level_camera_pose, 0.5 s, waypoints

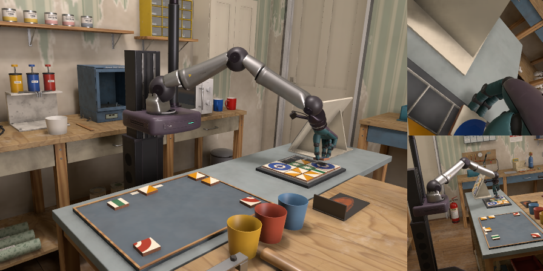R 501 402 1295, 2 99 -17, 75 10 66, 42, tips 16 17 124, 24 75 125, 6 75 125, -10 43 56, -22 42 51. Base. Camera 1311, 1 24 97, 100 -3 0
R625600574502599483575510566042t500500500i500500500m500500500r500500500l500500500 B500500500

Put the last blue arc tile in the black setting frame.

R625604574503598482573510567028t501512498i499494499m500494499l501499501
